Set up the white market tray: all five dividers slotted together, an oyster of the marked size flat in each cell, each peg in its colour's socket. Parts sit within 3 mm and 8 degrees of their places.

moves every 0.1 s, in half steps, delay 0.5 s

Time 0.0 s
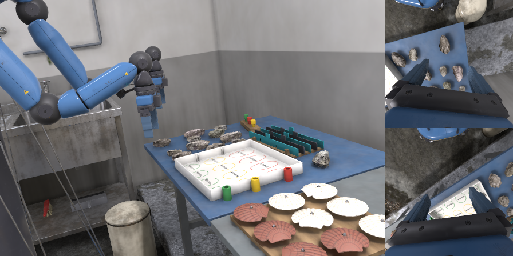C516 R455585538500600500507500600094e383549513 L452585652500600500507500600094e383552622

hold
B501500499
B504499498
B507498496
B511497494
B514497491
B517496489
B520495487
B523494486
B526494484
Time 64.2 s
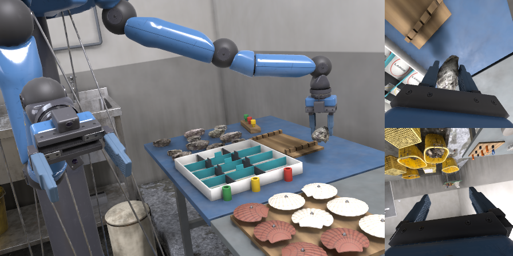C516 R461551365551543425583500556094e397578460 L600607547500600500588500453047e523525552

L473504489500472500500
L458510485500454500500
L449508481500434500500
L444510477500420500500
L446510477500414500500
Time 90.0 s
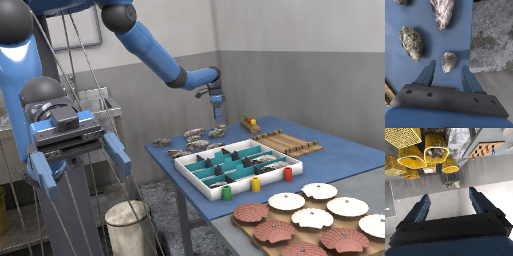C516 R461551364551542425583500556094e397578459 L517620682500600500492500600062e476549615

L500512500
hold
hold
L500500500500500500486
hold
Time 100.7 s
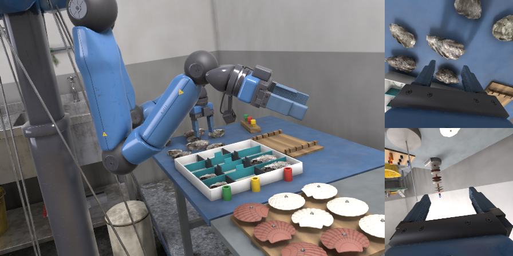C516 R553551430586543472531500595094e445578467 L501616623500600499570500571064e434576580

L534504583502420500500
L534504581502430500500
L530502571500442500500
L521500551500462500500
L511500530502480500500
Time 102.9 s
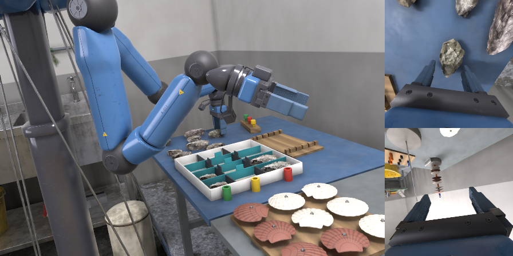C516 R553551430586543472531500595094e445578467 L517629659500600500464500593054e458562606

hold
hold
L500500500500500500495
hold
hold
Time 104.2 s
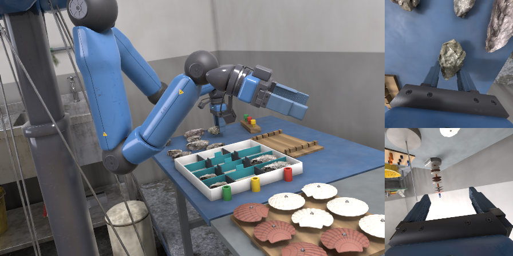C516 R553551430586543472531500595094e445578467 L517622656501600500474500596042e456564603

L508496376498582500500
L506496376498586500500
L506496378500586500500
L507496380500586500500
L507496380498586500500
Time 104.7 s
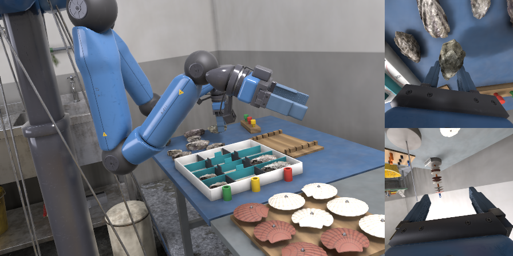C516 R553551430586543472531500595094e445578466 L519616621500600501543499590042e449572587

L507496380498586500500
L507496380500588500500
L507494380500586500500
L506494378498584500500
L508494377498584502500
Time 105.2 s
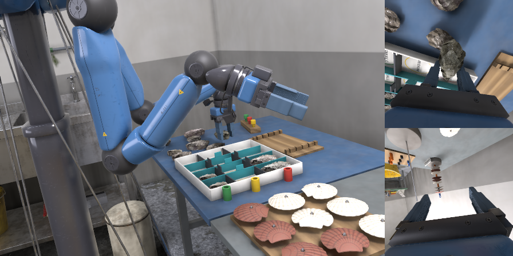C516 R553551430586543472531500595094e445578467 L520615587501600500595499530042e443575576

L508496377500582502500
L508496376498576500500
L508496376498570500500
L508496377498564500500
L507504390498554498500
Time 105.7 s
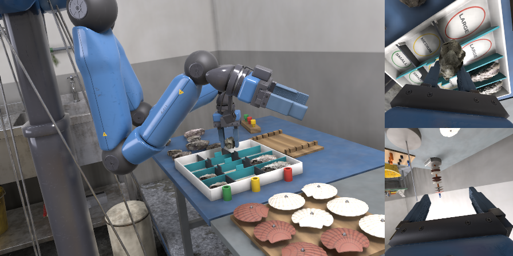C516 R553551430586542472531500595094e445578467 L521614557500600501591500458042e444574568

L505514411500540498500
L502520444500524500500
L502520473
L502514491
hold
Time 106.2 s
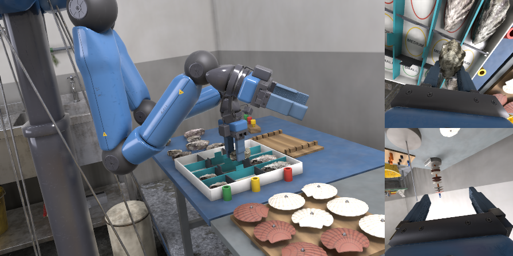C516 R553551430586543472531500595094e445578467 L523614525500600500548500412042e451571557

L500500500
hold
hold
hold
hold
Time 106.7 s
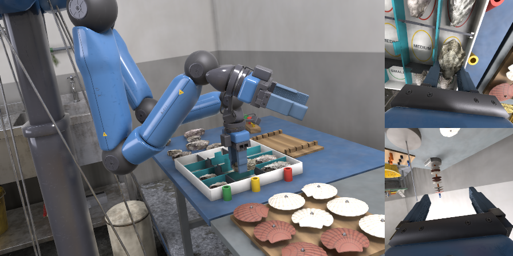C516 R553551430586543472531500595094e445578467 L523618517500600500538500408042e453570554

L500516500
L500532498
L500538498
L500536498
L500530500
L500520500500500498510
L500510502500500500504
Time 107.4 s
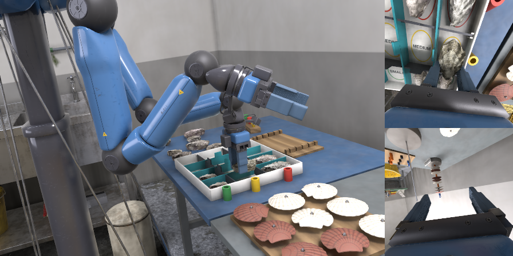C516 R553551430586543472531500595094e445578467 L523622516500600500538500408042e453570554

hold
hold
hold
hold
hold
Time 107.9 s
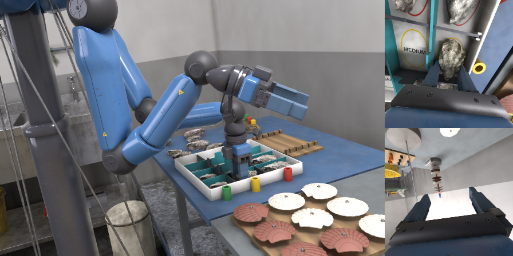C516 R553551430586543472531500595094e445578467 L523628516500600500538500408042e453570554

hold
L498476498
L498450500
L500424508500492500500
L498412521500478500500
L492438557500450500500
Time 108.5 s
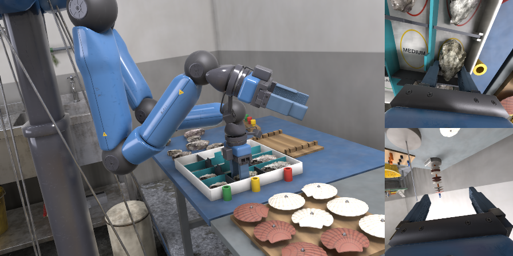C516 R553551430586543472531500595094e445578467 L523629516500600500538500408046e453570554

L487476591500426500518
L485500600500414500500
L486508593500410500500
L488510585500412502500
L489508580500414502500
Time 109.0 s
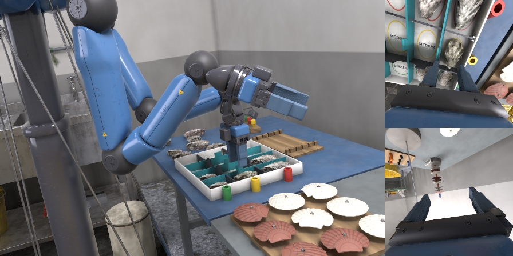C516 R553551430586543472531500595094e445578467 L522610525500600500562500421046e452570556

L490508576502412500500
L490508574502412500500
L490508574500412500500
L490506576500412500500
L490506576500412500500
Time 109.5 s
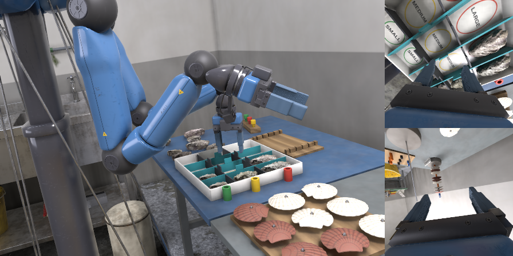C516 R553551430586542472531500595094e445578467 L519612547500600499599500485064e444574566

L490508576500414500500
L490508576502414500500
L488508578502412502500
L488508585500412502500
L487508589500414500500
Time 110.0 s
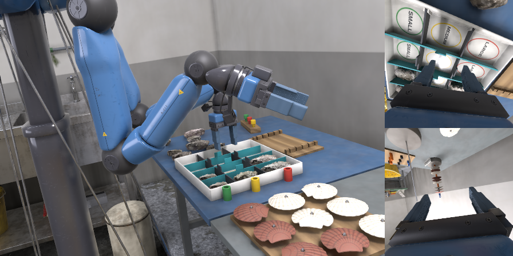C516 R553551430586542472531500595094e445578467 L516614571500600499570500571064e439576571

L487508589502420500500
L488508585502432500500
L491506563500452500500
L496502538500472500500
L500500516
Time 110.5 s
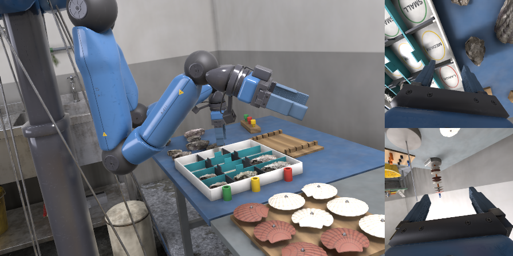C516 R553551430586543472531500595094e445578467 L514616591500600499502501600064e438576575

L499500504502498500500
hold
hold
hold
L502516502
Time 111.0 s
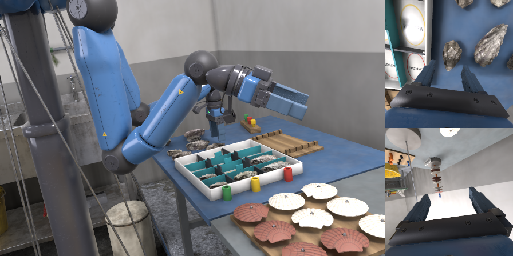C516 R553551430586543472531500595094e445578467 L512618606500600499463501593064e439575579

L507534505
L505542503
L502540502500500500488
L500534500
L500524500
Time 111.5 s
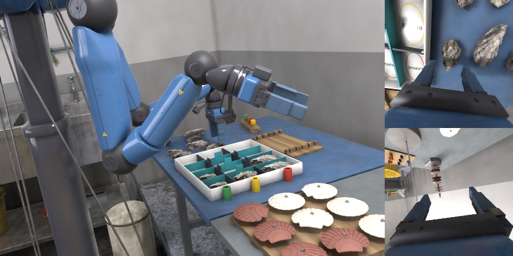C516 R553551430586542472531500595094e445578467 L512619606500600500463500593064e438576578

L500512500
hold
L500500500
L500500500500500500486
hold
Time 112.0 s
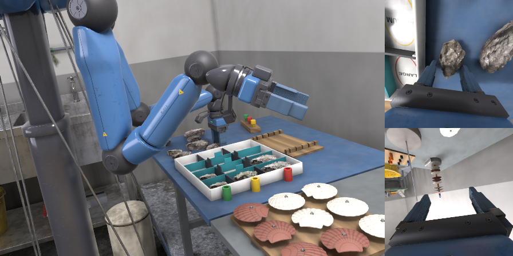C516 R553551430586543472531500595094e445578467 L513630607500600500463500593052e438576578

hold
hold
L500500500500500500495
hold
hold
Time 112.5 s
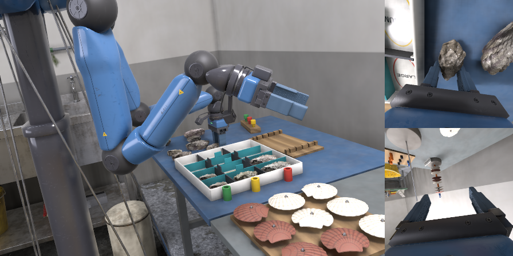C516 R553551430586543472531500595094e445578467 L513630607500600500463500593042e438576578

L500478500500508500500
L499458494500518500500
L501446477500540500500
L501446457500564500500
L502460442500576500500
L502478434500580502500
L504488434500582502500
L503494438498580500500
L503498440498580500500
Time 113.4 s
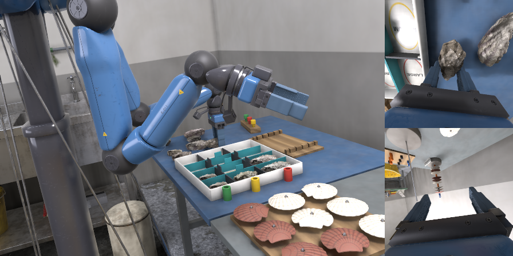C516 R553551430586542472531500595094e445578467 L513619602501600500493500600042e438576577

L501498440500582500500
L501496440500582500500
L502496442498582500500
L504496444498582500500
L504496442500580500500
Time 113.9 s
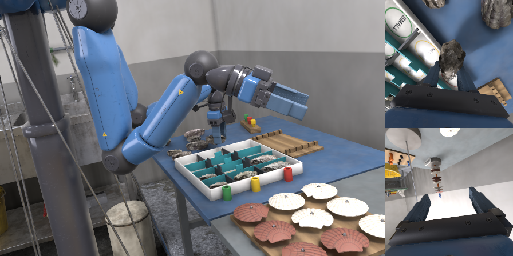C516 R553551430586543472531500595094e445578467 L514616586500600500559500581042e437576574

L502496442500580500500
L501496440500582500500
L503496438498582500500
L502496436498582500500
L502496432500580500500
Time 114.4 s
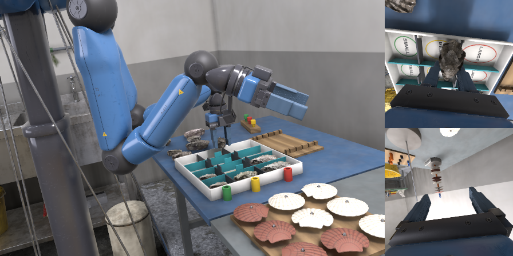C516 R553551430586543472531500595094e445578467 L514615568500600500600500507042e437576571

L503498428500580500500
L505504427498574500500
L504510434498562500500
L502514454500536498500
L499516478500512498500
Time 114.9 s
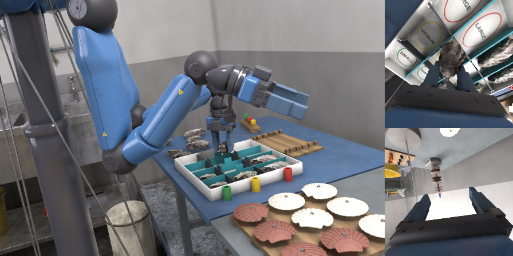C516 R553551430586543472531500595094e445578467 L515614552500600500580500440042e439576567

L498510492
hold
L500500500500500500500
hold
hold
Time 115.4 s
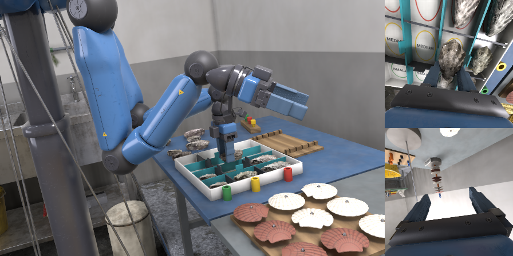C516 R553551430586543472531500595094e445578467 L515617536500600500539500408042e442575563

hold
hold
L500516502
L502532502
L500538500
L500536500
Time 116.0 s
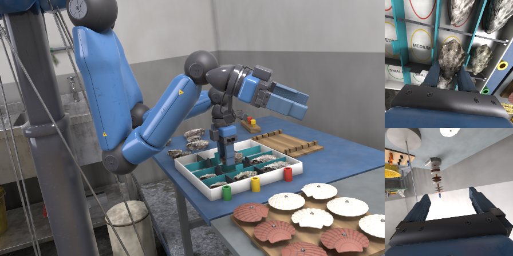C516 R553551430586543472531500595094e445578467 L515618535500600500539500408042e442575563

L500530500
L500520500500500500510
L500510500500500500505
hold
hold
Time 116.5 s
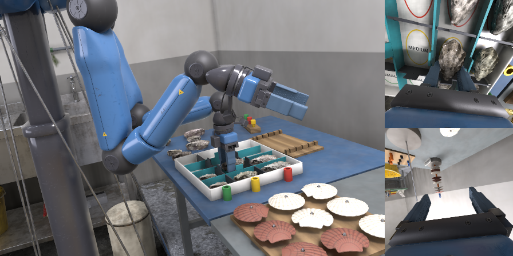C516 R553551430586543472531500595094e445578467 L515626535500600500539500408042e441575563

hold
hold
hold
hold
L500476500
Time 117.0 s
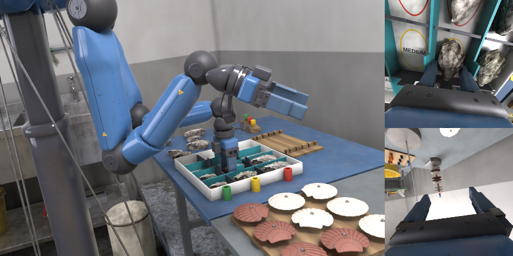C516 R553551430586542472531500595094e445578467 L516629535500600500539500408047e441575563

L498450500
L497424505500492500500
L494414518500480500500
L481440553500452500500
L468476587500426500522
L466498596500414500500
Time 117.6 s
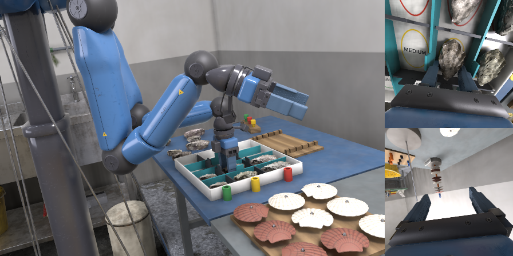C516 R553551430586543472531500595094e445578467 L515623535500600500539500408047e441575563

L468506589500412502500
L469508583500412502500
L472508576500412500500
L473508573500414500500
L473508573502414502500
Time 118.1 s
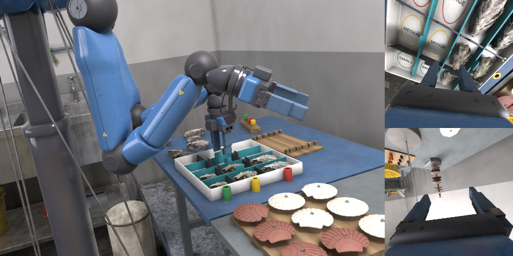C516 R553551430586543472531500595094e445578467 L510611551501600500579499439047e435576568

L475508571502414502500
L475508571500414500500
L475508571500414500500
L473508571502414500500
L473508573502414502500
